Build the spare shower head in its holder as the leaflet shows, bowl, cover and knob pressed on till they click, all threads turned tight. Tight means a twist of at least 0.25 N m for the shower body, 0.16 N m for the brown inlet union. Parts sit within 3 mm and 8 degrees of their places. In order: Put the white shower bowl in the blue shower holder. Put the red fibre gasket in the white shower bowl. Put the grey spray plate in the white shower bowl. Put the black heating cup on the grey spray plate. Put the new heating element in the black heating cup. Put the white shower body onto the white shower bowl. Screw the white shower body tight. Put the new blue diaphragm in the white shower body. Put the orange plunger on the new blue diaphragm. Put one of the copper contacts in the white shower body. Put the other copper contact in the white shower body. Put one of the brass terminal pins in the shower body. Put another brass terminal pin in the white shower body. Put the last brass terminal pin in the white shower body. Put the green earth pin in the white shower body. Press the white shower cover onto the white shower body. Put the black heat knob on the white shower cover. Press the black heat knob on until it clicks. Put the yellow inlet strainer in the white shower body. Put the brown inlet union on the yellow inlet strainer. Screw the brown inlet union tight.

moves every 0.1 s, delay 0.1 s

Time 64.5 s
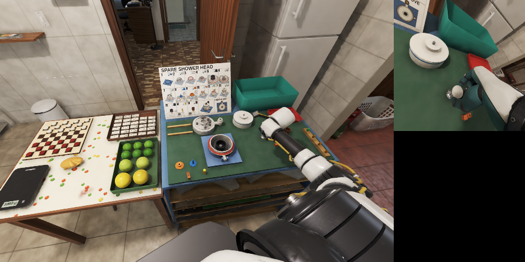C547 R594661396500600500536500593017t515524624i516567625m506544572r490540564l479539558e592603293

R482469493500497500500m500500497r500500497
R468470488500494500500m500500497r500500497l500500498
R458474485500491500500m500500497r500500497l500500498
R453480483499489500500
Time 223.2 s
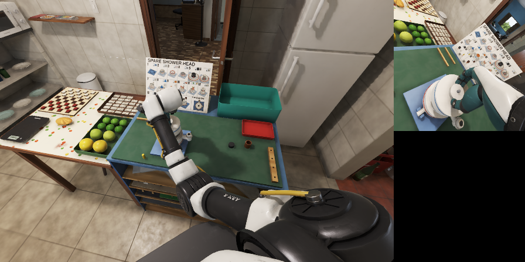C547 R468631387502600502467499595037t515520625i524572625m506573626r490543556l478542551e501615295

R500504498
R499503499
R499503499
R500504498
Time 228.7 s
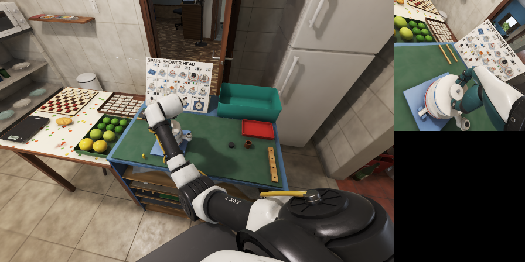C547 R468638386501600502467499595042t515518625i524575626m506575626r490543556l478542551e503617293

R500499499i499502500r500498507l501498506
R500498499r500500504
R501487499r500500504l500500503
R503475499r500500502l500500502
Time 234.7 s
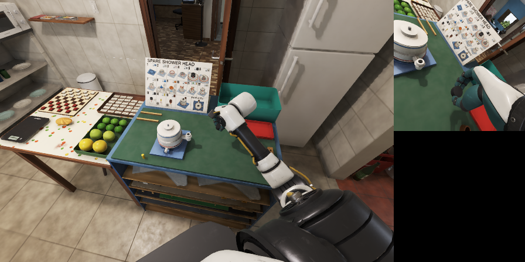C547 R525634383499600501467499595022t515527624i524565625m506564625r490540558l479540552e571617294

R447480503r500501499l500501499
R446483503500500499500
R446487502
R446491502r499501499l500501499
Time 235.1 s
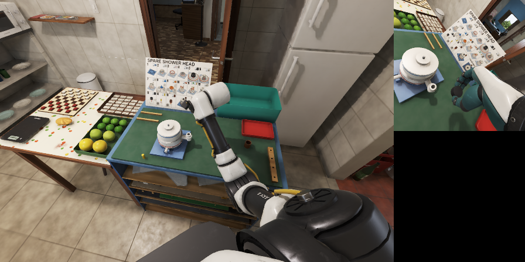C547 R503626384500600500467500595022t515527624i524565625m506564625r490541557l478541551e537622300

R445494502
R446497502
R448503502
R455508502
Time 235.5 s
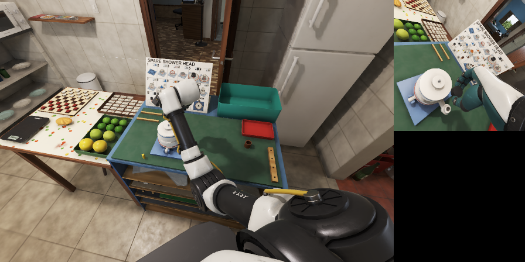C547 R479625386500600500467500594022t515527624i524565625m506564625r490542556l478542551e511617299

R470512500
R485514499
R495510499
hold
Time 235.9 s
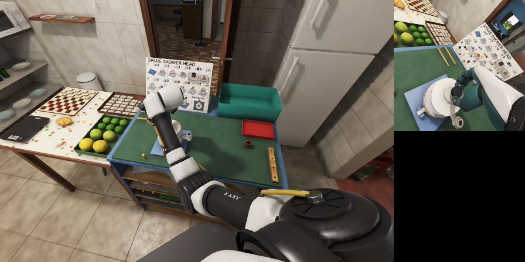C547 R468631387501600500467500594022t515527624i524565625m506564625r490542556l478542550e502614297

hold
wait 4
R500498498
hold
hold
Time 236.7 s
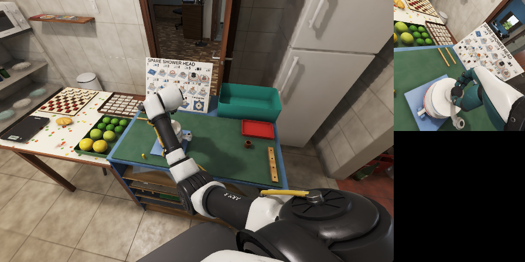C547 R468631387500600500467500595022t515527624i524565625m506564625r490542556l478542550e502614296

hold
R500499498
R500500498500500499500
R500502498500500498500
R499502498
R499503498
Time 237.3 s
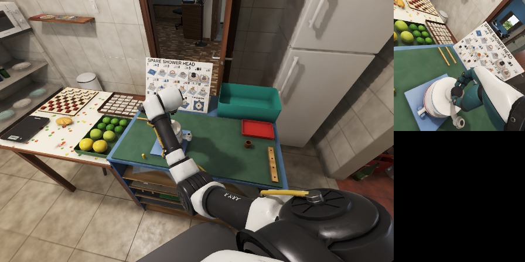C547 R468632387502600500467501594022t515527624i524565625m506564625r490542556l478542550e501614296

R500503498
R500503498
R500503499
R500504499
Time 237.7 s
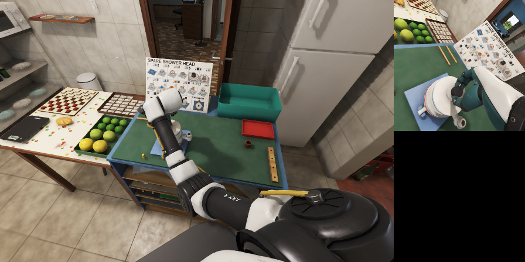C547 R468634386502600500467501594022t515527624i524565625m506564625r490542556l478542550e502615295

R500504498
R499502498
R500498498
hold
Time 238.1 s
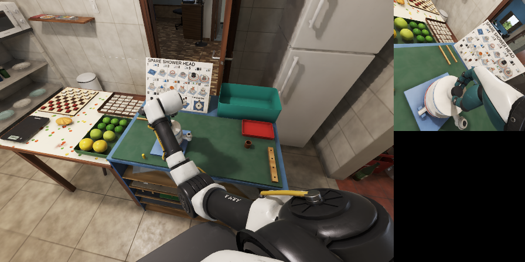C547 R468635387502600500467500595022t515527624i524565625m506564625r490542556l478542550e502615295

hold
hold
hold
hold
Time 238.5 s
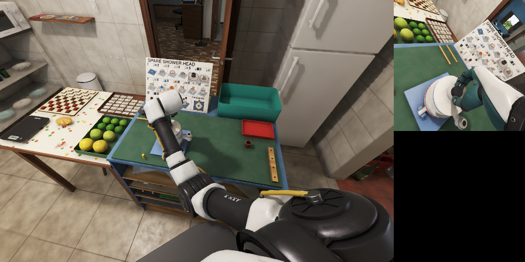C547 R468635386502600500467501595022t515528624i524565625m506565625r490542556l478542550e502615295

Rt500509498i499495499m501495498r500501500
Rt500502500i500499500m500499500r500501500
Rt500498500i500502500m500501500r500499500
Rt500496500i500503500m499503500r500499500
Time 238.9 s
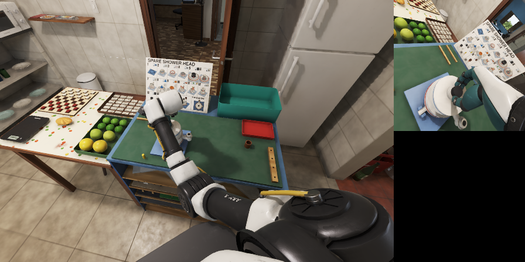C547 R468635386502600500467501595024t515527624i524566625m506565626r490543556l478542550e502615295

Rt500494500i500506500m500508500r500499501l500500501
Rt500494500i500506500m500508499r500500504l501497503
Rt500497500m501505500r500499504l501498505
Ri500502500r500499507l500499503
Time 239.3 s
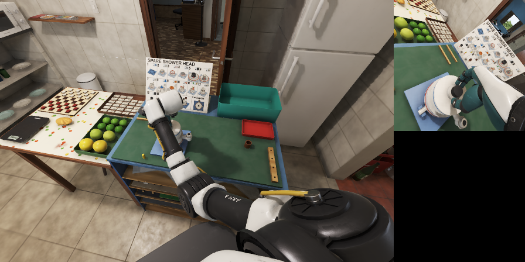C547 R468635386502600500467501594035t515522624i524571625m506572626r490541557l478541551e502615295

R499496499l500500506
R499490499m500499500r500500504
R499485501r500500502
R497487508r500500502
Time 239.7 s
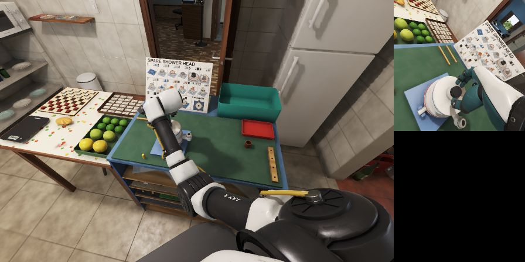C547 R468633387502600500467501595037t515521624i524573625m506573626r490540564l478539559e502615295

R496492514
R496497516
R497499513
hold
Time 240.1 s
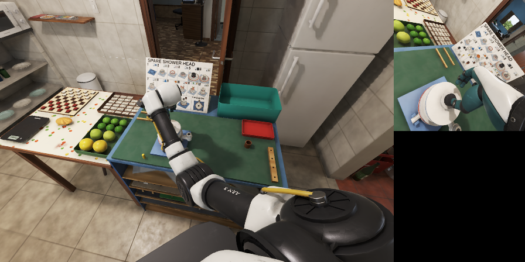C547 R467631392502600500467501594037t515521624i524573625m506573626r490540566l478539559e501611301

hold
hold
hold
R499499499
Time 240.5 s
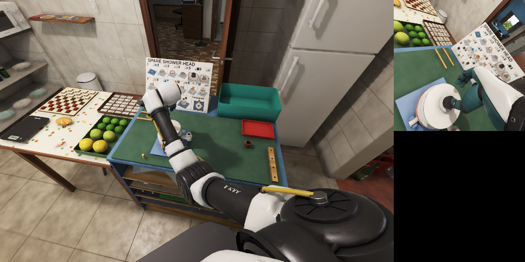C547 R467631394502600500467501594037t515521624i524573625m506573626r490540566l478540559e501610302

R499502499
R500504499
R500505499
R500508499
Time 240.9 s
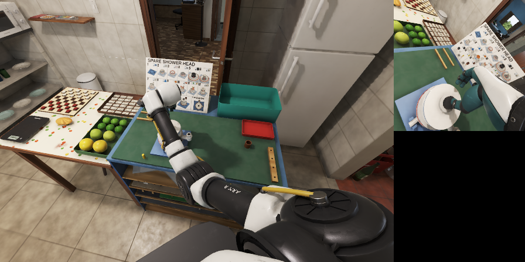C547 R467631394502600500467500595038t515521624i524573625m506573626r490540566l478539559e501610302

R500511499
R500513498t500501501
R500514498
R500514498
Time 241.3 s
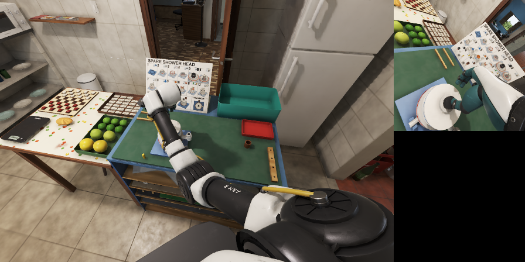C547 R466632395501600500467500595037t515521624i524573625m506573626r490540566l478539559e501610303

R500516499
hold
R500517498
hold
Rt501500501
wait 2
R499500500
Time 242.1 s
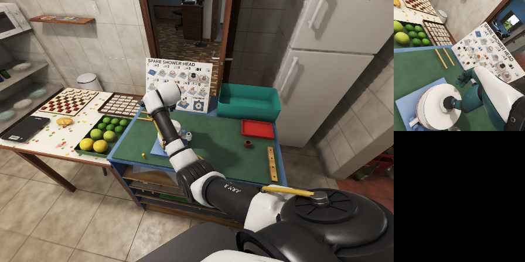C547 R466632395501600500468501595037t515521624i524573625m506573626r490540566l478539559e501610304

R499499498
R496492495502498500500
R491484487502494500500
R481482477501486501500t500500499
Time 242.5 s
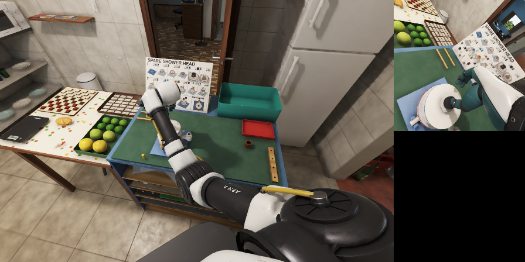C548 R466630392502600499465501594037t515521625i524573625m506573626r490540566l478540559e501610301

R474488469501479501500
R473496469500473500500
R476501474500470500500
R479502478500468500500
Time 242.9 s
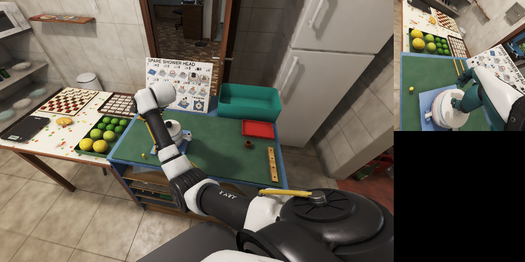C547 R455627381502600501436500577037t516521624i524573625m506573626r490540566l478540559e497611297

R482504480500468500500
R482505481499468501500
R482507480499468501500
R482511480500469501500
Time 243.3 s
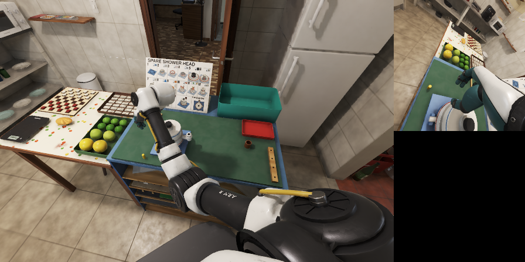C547 R447629373501600501408500539037t515521624i524573625m506573626r490540566l478540559e496610297

R482517479500469500500
R482530480499470500500
R483541482499474500500
R490545489500484501500
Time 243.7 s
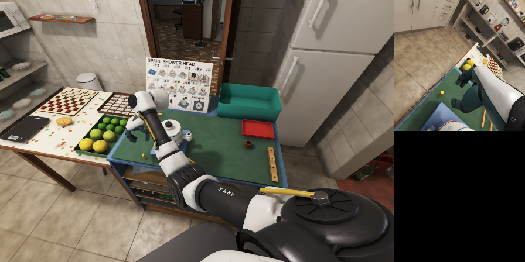C547 R439640365500600501400500494037t515521624i524573625m506573626r490540566l478540559e495608299

R497543495500493501500
R500535498
R500523498
R499511498
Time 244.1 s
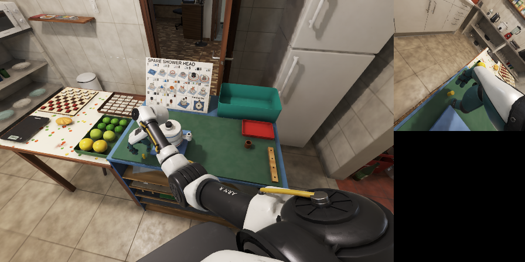C547 R437658363500600500401500484037t515521624i524573625m506573626r490540566l478540559e496608299

hold
hold
hold
R500501499t500504500i500495500m500495500
R499505499
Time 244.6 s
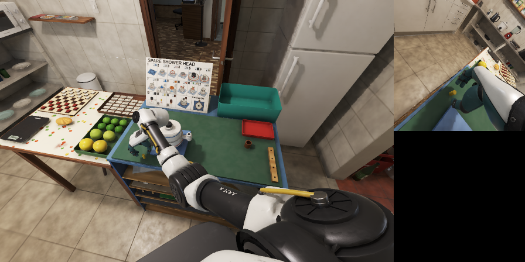C547 R437660363499600501401500484037t515521624i524573625m506573626r490540566l478540559e497609299

R499506499500500499500t500504500i500495500m500495500
R499506499t499504500i500495500m500495500
R499506499i500495500m500496500
R499504499t500503500
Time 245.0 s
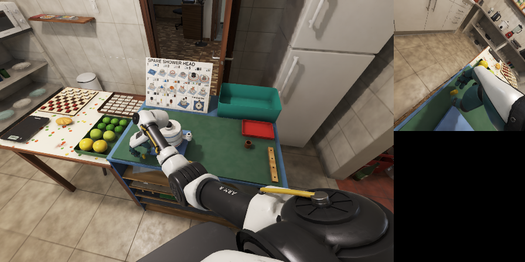C547 R437663363500600500401500484027t515525624i524567625m506567626r490540566l478540559e496608300

Rt500501500i500499500
R500499499t501505499i500497499m500497499r500500499l501500499
Rt500501500i500499500m500499500r500499500l501500500
Rt500505499i500497499m500497499r500500499l500500499
Rt500503500i500496500m500496500r500500501l500500501
Ri500496500m500495500
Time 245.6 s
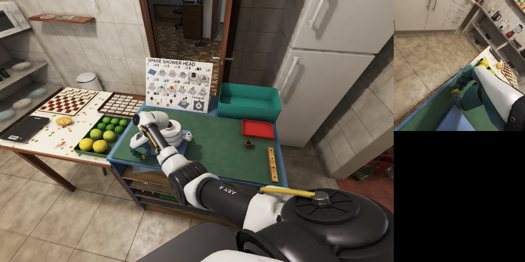C547 R437664363500600500401500484018t515530624i524562625m506563625r490540566l479539559e496608300

R500498498t500502501
Rt500502500i500496500m500495500
Rt500503500i500496500m500495500
R499499498t500504500i500496500m500495500
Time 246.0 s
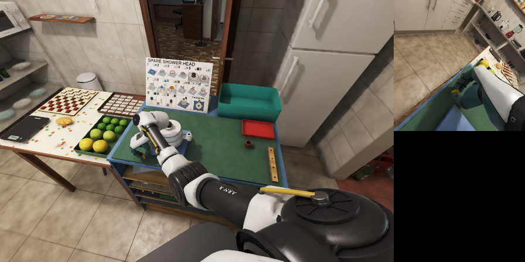C547 R437664363500600500401500484009t515533624i524558625m506557625r490540566l479539560e496608300

Rt500499500i500495500m500499500
Rt500503499i499499499m500499499r500500499
Rt500508498i499498499m500497498r500500497l500500498
Rt501509498i499500499
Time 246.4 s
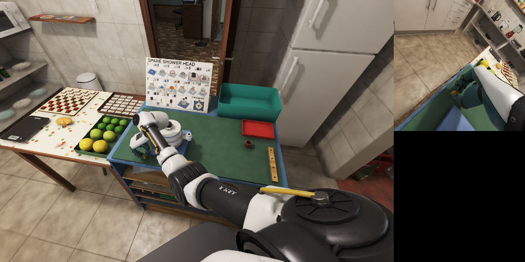C547 R437664363500600500401500484007t515533625i524555626m506555626r490540566l479539560e496608300

R500497499t501506498i500498499r500500497l501500497
R500487499r500500497
R500475499t500505499i499496499r500500497l501501498
R502462499500501500500i499497499r500500497l500500498
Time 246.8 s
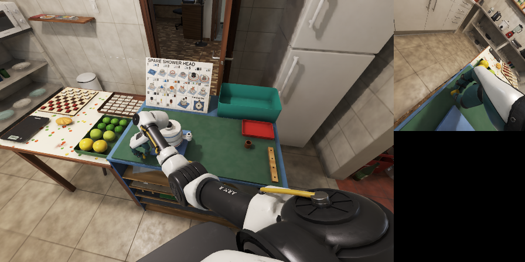C547 R437662363500600500401500484005t516535624i524556625m507554625r490540563l479540557e496608300

R507455501t500506499l500500498
R516455504500502500500r500501498l500500498
R526458508500503500500t500507498i499496499r500501498l500501498
R535465511499503500500t500508498m499496499r500501498l500501498
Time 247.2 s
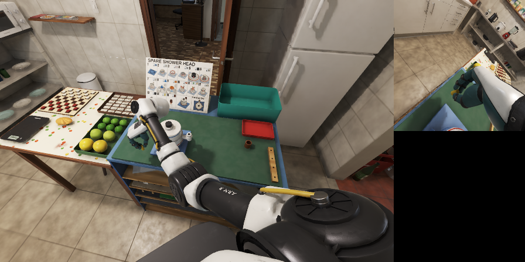C547 R441645364500600501401500486005t516535624i524556625m507554625r490540560l479540554e497609300

R541471513499504500500r500501498l500501498
R544478514500505500500t500508497l500501498
R545483514500505499500r500501498
R547488515499505499500
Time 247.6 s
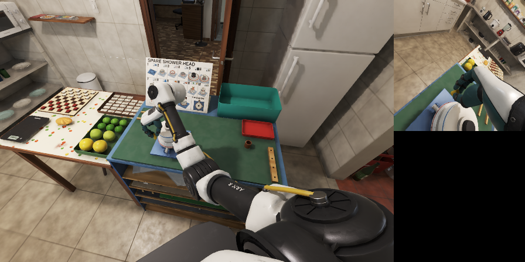C547 R455633369500600500400500491005t515535624i524556626m506554626r490541558l478541552e508611305

R547492515499505500500
R548497515500504500500
R547501515500503500500
R542509513500502500500
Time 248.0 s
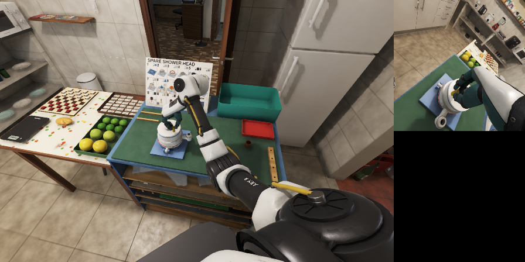C547 R478629377500600500400500499004t515536624i524556626m506554626r490542556l478542551e525612311

R533516510500502500500t500507498r499501499
R518520504
R505518500
R499511499
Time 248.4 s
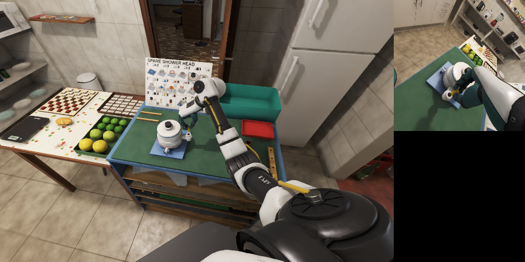C547 R492636381500600500400500502004t515535624i524556626m506554626r490543556l478542551e537612312

hold
hold
hold
R500498499501500501500
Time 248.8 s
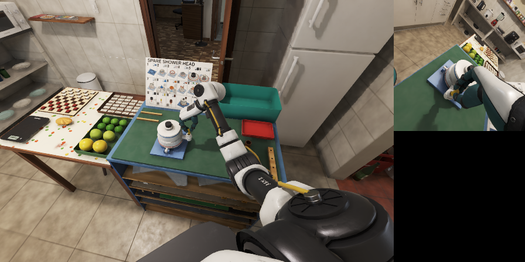C547 R492639381500600500400500502004t515535624i524556626m506554626r490543556l478542551e538613311

R499498499502500502500
R499498498502500503500
R499498498
R499499499501500501500
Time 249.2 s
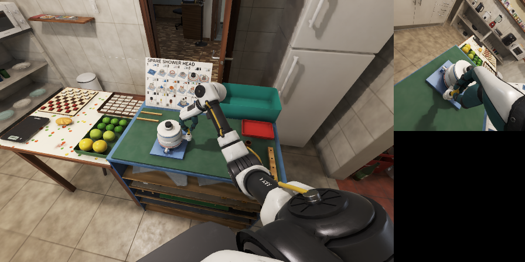C547 R492639382498600502400498502004t515535624i524556626m506554626r490543556l478542551e539614311

hold
R499498498
hold
hold
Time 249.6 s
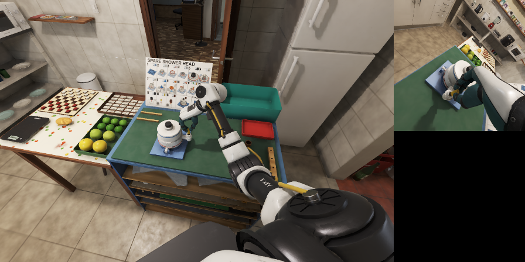C547 R492639382496600503400496502004t515535624i524556626m506554626r490543556l478542551e540614310

R500499498
R500500498
R500501499
R499503499t499506498
R499504498
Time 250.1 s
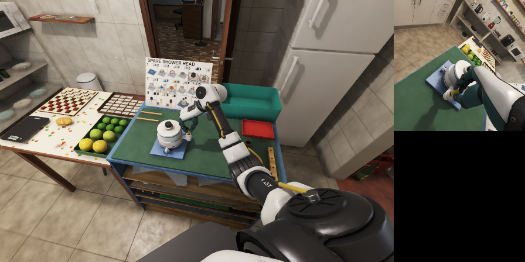C547 R492640381496600503400496502004t515535624i524556626m506554626r490543556l478542551e540614310

R499504498
R500503499
R500503499
R500503499
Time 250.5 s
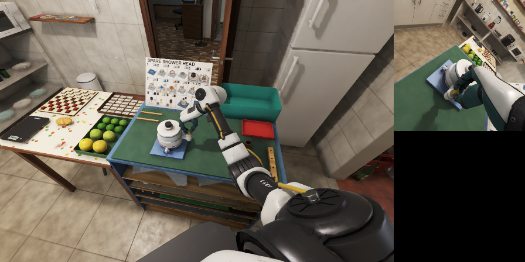C547 R492642381496600503400496502005t515535624i523555625m506554626r490543556l478542551e539615310

R499504498
R499504498
R500503499
R500501499
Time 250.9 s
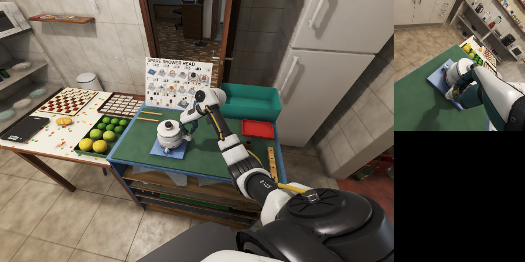C547 R492645381496600503400496502005t515535624i523555625m506554626r490543556l478542551e539615309

hold
hold
hold
Rt500505499m500498499
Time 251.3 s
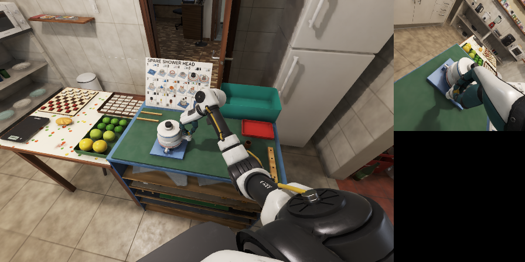C547 R492645382496600503400496502005t515535624i523555625m506554625r490543556l478542551e539615309

Rt500502500i500499500m500499500
Rt500499500i500501500m500501500
Rt500497500i500504500m500504500
Rt500495500i500506500m500506500
